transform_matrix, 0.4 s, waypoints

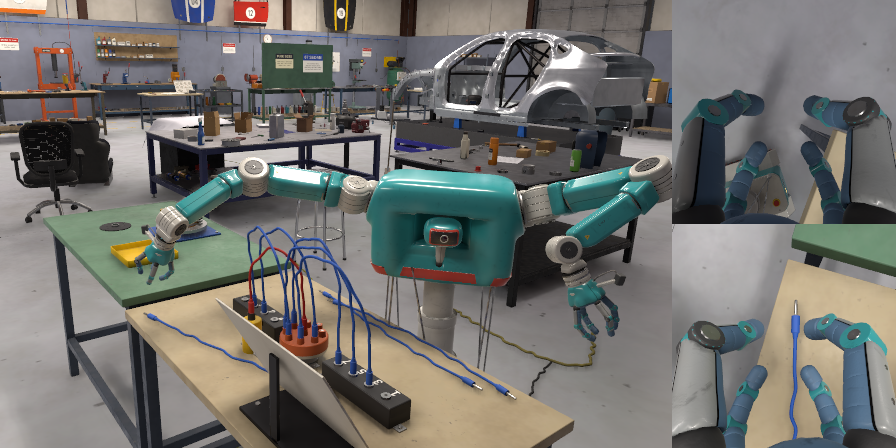R 310 -835 169, -19 -49 -85, -42 82 -38, 47, tips 0 -30 123, 30 0 123, 0 30 123, -30 0 123. L 371 411 190, 16 50 -85, 86 35 37, 47, tips 0 30 123, 30 0 123, 0 -31 123, -31 0 123. Base. Camera 1748 93 803, -93 -23 -28, -25 97 2
right matrix: -0.887 -0.423 -0.188 0.310 -0.290 0.825 -0.486 -0.835 0.360 -0.376 -0.854 0.169; gripper: 0.047; thumb: 0.000 -0.030 0.123; index: 0.030 0.000 0.123; middle: 0.000 0.030 0.123; ring: -0.030 0.000 0.123
left matrix: -0.486 0.859 0.162 0.371 0.792 0.355 0.496 0.411 0.369 0.370 -0.853 0.190; gripper: 0.047; thumb: 0.000 0.030 0.123; index: 0.030 0.000 0.123; middle: 0.000 -0.031 0.123; ring: -0.031 0.000 0.123
base: 0.000 0.000 0.000

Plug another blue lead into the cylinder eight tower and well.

right matrix: -0.888 -0.422 -0.185 0.308 -0.291 0.825 -0.485 -0.835 0.358 -0.377 -0.854 0.170
left matrix: -0.487 0.858 0.162 0.370 0.792 0.355 0.497 0.411 0.369 0.370 -0.852 0.190
base: 0.000 0.001 -0.014
